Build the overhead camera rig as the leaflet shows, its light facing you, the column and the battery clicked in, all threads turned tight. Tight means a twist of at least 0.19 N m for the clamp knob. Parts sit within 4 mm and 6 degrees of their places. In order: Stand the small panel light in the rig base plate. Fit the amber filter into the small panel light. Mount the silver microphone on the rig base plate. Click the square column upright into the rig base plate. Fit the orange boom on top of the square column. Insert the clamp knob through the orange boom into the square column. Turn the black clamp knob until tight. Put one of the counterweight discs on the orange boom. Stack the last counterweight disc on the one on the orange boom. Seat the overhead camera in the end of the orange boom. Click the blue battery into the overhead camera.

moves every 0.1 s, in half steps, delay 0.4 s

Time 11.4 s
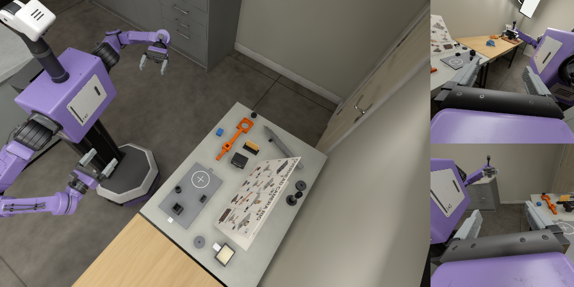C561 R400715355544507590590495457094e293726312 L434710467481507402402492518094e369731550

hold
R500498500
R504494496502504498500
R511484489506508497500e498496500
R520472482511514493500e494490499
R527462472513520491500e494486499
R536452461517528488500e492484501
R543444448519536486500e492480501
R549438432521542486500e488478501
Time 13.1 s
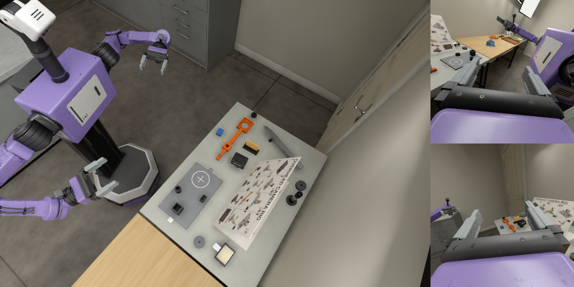C561 R418693327584478550551500414094e290717312 L434710467481507402402492518094e369731550

R501540365512568537500e502462496
R489558382514562546500e503462494
R477572399513554553500e505466494 Le500500500
R465582422514546560500e507466495 Le500500500
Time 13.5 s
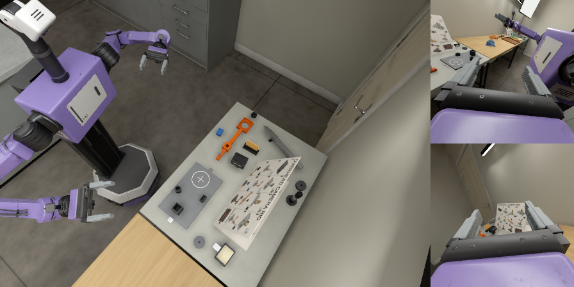C561 R425691301598483505507511401094e289710311 L434710467481507402402492518094e369731550

R457588446518538562500e509470495
R449586465520532562500e509468495
R442580480525528559500e511470495
R436570492525524557500e511472495
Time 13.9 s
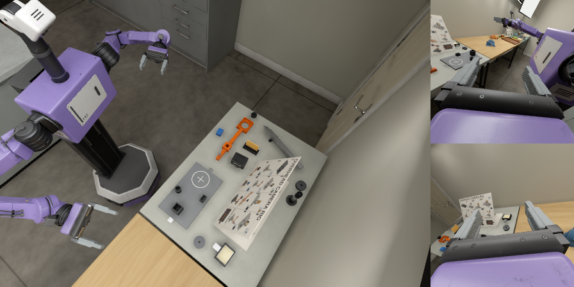C561 R423702279594513468466514407094e289703311 L434710467481507402402492518094e369731550

R437560504527520551500e511478495
R440550514528514547500e511480495
R446542523526512543500e511480495
R451534527523508536500
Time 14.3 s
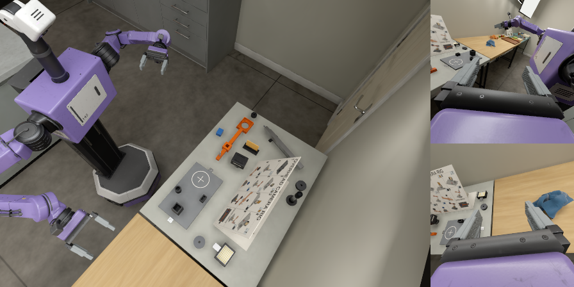C561 R414717273573552455444508418094e291698310 L434710467481507402402492518094e369731550

R457526528521506530500
R465518525518504524500
R474514520514504519500
R483508514509502513500e504492498
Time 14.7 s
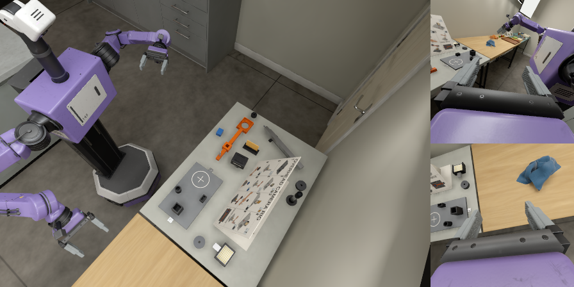C561 R404726275552575459436503423094e292693309 L434710467481507402402492518094e369731550

R491504507
R498502504502500502500
hold
R500500500
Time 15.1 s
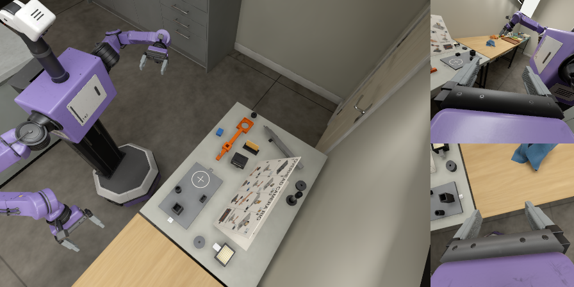C561 R397730280536587467433500426094e294692309 L434710467481507402402492518094e369731550

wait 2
R500494500 L500494500
R500482500e500480500 L500482500e500482500
R500466500e500462500 L500466500e500464500
R500456500e500450500 L500456500e498450500
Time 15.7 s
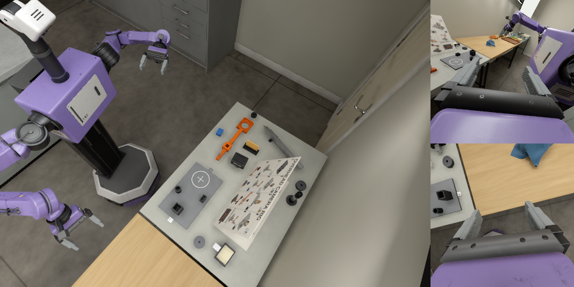C561 R396730281535588468433500426094e294691309 L434710467481507402402492518094e369731550

R498458500e500456500 L500458500e498456500
R500470500e500470500 L500470500e498470500
L500488500
L500498500
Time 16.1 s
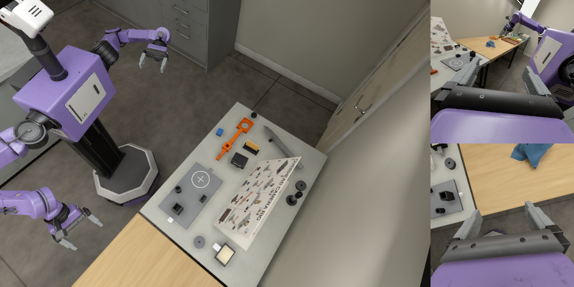C561 R396727281535588468433500426094e294688309 L434707467481507402402492518094e370728550

R500500500
hold
hold
B502500500
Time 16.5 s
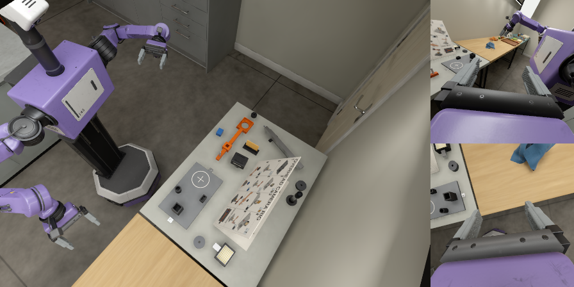C561 R396721281535588468433500426094e294682309 L434701467481507402402492518094e369722550

B509500502
B519500504
B529500507
B538500509
B546501511
